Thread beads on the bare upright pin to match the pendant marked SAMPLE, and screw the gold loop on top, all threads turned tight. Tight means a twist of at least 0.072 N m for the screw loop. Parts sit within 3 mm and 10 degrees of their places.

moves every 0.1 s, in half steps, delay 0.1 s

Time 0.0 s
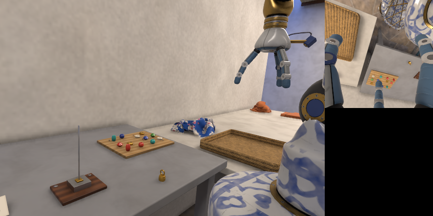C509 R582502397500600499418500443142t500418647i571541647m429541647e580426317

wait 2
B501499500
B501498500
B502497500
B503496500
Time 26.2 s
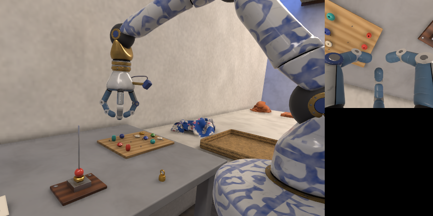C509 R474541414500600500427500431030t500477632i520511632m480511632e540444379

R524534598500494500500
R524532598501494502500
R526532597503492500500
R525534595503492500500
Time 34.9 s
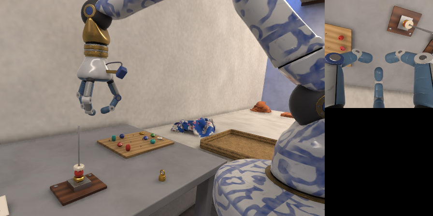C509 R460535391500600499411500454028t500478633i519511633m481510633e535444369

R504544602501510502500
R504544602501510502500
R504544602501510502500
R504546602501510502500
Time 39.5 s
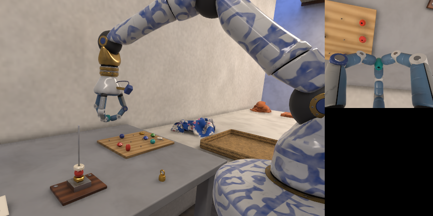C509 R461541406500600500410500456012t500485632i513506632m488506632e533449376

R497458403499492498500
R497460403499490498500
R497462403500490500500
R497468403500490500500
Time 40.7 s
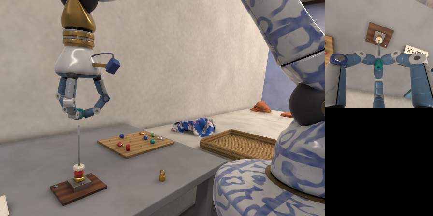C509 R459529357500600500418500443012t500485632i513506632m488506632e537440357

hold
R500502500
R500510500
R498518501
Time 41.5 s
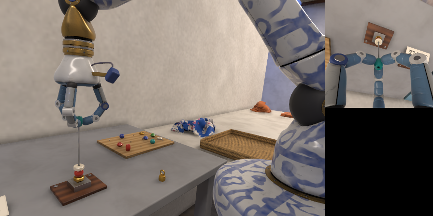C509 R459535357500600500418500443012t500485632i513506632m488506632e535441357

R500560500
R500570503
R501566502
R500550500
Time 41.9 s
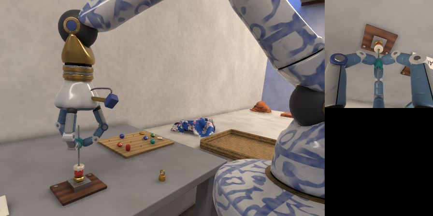C509 R459550357500600500418500443012t500485632i513506632m488506632e530445358

R500526500
R500508500
hold
hold
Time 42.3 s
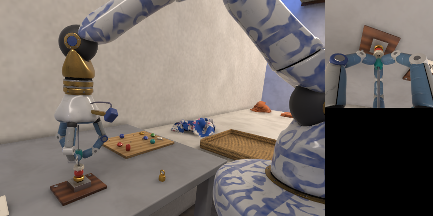C509 R459552357500600500418500443012t500485632i513506632m488506632e529446358

R500498500t500503498i495498498m504497498
Rt500501499i498499499m502499499
Rt500499500i501500500m499500500
Rt500499500i501500500m499501500
Rt500498500i502501500m499501500
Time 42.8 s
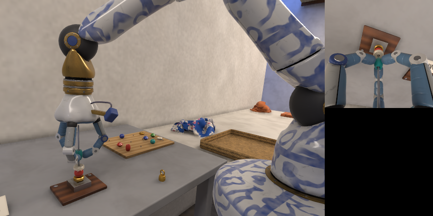C509 R459552357500600500418500443015t500484632i514507632m487507632e529446358

R500496500t500498500i502501500m498501500
R500472500t500494500i505503500m495503500
R500446500i505504500m494504500
R503420500
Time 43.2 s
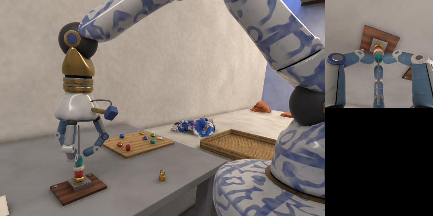C509 R459546357500600500418500443025t500479632i518509632m483509632e531444358

R504408505
R509416531499506498500
R516438562499512498500
R521470585500514500500
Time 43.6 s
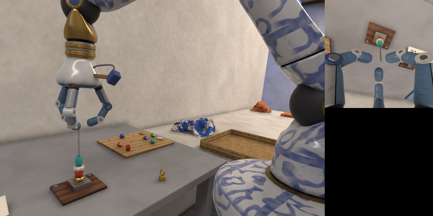C509 R460530362500600500416500446029t500477632i520511632m480511633e538439359

R525498595502514499500
R525514600502516499500
R525524600500518500500
R525526600500518500500
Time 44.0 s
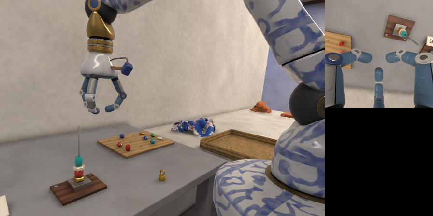C509 R466530382500600500410500456029t500477632i520511632m480511633e541439366

R525528600500516500500
R524530598502516499500
R524530598502516499500
R526530597500516500500
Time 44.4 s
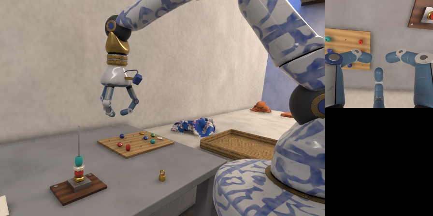C509 R471537404500600500405500468030t500477632i520511632m480511633e540443374

R527528599501518502500
R527528599501518502500
R526528597501516502500
R524530598502516499500
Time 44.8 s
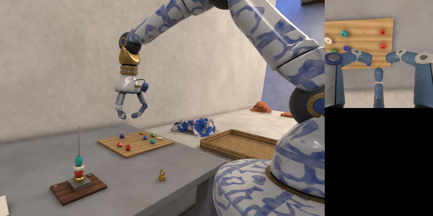C509 R477543425500600499402500480030t500477632i520511632m480511633e539449384

R524530598502518499500
R526530597501518502500
R526530597501516502500
R524534588501516502500
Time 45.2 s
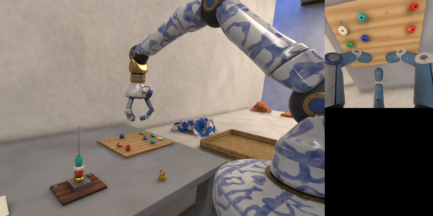C509 R484551449500600499400500494030t500477632i520511632m480511633e537459396

R520540576501516502500
R513542548503510500500
R506538523
R499520506
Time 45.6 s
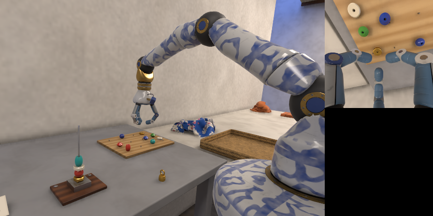C509 R487559461500600500400500502030t500477632i520511632m480511633e536468403

R498506501
hold
hold
R500516497
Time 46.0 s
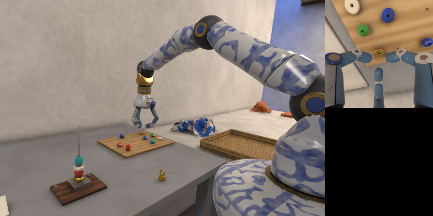C509 R486560461500600500400500502030t500477632i520511632m480511633e536468403

R500534497
R499538498
R499532498
R500522500
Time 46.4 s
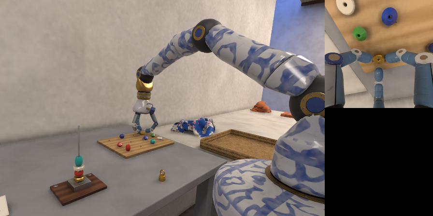C509 R486568461500600500400500502030t500477632i520511632m480511633e535471404

R500512500
hold
hold
Rt500505501i496498501m504498501
hold
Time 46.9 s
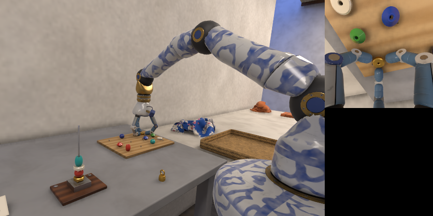C509 R486569461500600500400500502028t500478632i519511632m481511632e535471405

Rm504498500
Rt500503500i496498500m504497500
Rt500501500i496498500m501500500
Ri498499499m502499499
Rt500503497i494496495m507496495
Rt500507495i490494492m511494492
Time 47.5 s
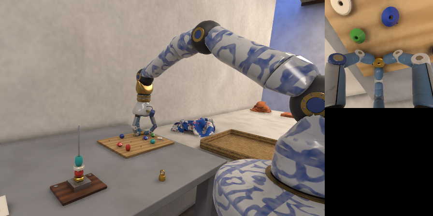C509 R486569461500600500400500502019t500483632i515508632m485509632e535471405

R500494500t500508495i489494492m512493492
R500478500t500507496
R501452494500498500500i490495494
R497426487500492500500
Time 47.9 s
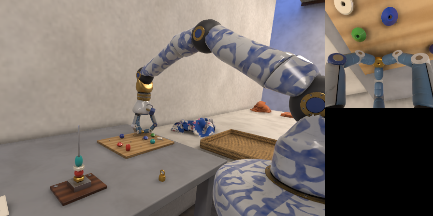C509 R486564460500600500400500501017t500483631i514508631m486508631e536469403

R491422463500486500500
R484440431500484500500
R478456408499484498500
R475464400499484498500
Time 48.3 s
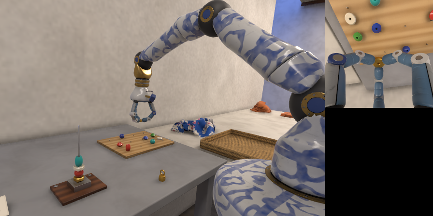C509 R482549444500600501401500489017t500483631i514508631m486508631e538457394

R473468399499482498500e500454442
R475468397499482498500
R475468397499482498500
R475470400497482500500
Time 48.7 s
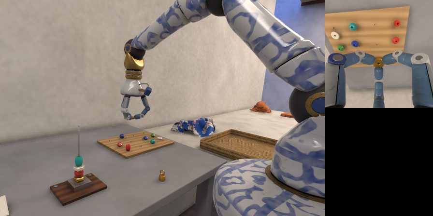C509 R476542422500600501403500475017t500483631i514508631m486508631e539447382

R475470400497484500500
R473468399499484498500
R475468397500482500500
R476468399500482500500
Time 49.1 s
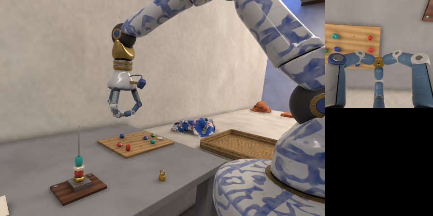C509 R471536403500600501407500464017t500483631i514508631m486508631e540441372

R475468400499482498500
R473470399497482500500
R473472399497484500500
R476474399499484498500
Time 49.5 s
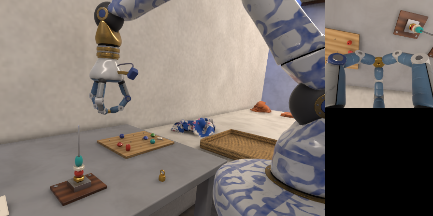C509 R465530380500600500412500453017t500483631i514508631m486508631e541439364

R475480400500484500500
R475486405498486501500
R482496422498490501500
R487506449
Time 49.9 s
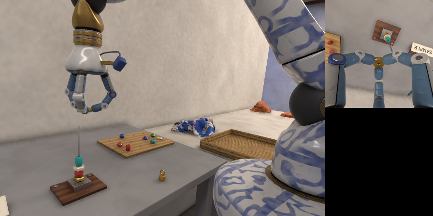C509 R460527359500600500418500443017t500483631i514508631m486508631e538439358

R493508472
R497504490m510493493
hold
hold
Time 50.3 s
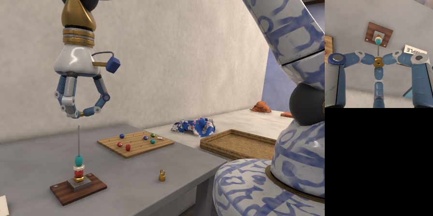C509 R459528357500600500418500443017t500483631i514508631m486508631e537440357

hold
hold
R500514500
R500528500
R500528500
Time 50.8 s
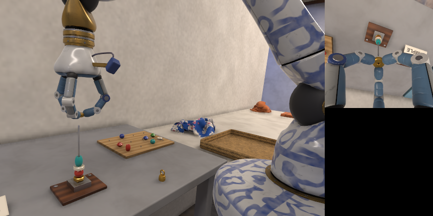C509 R459530357500600500418500443017t500483631i514508631m485508631e536440357

R500520500
R501526502
R501538502
R498554501
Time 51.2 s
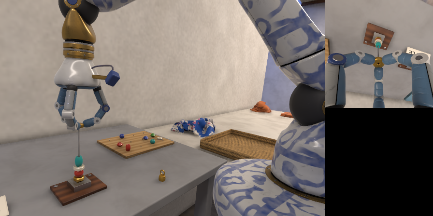C509 R459536357500600500418500443017t500483631i514508631m485508631e534442358

R499564498
R499558498
R500544500
R501524502
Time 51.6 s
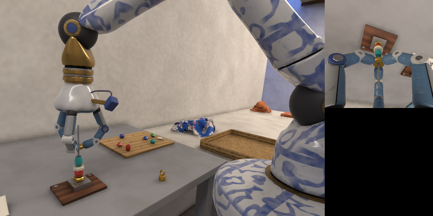C509 R459549357500600500418500443017t500483631i514508631m485508631e530446359

hold
hold
hold
Rt500504498i495497498m505496497
Rt500500501i499500500m501500500
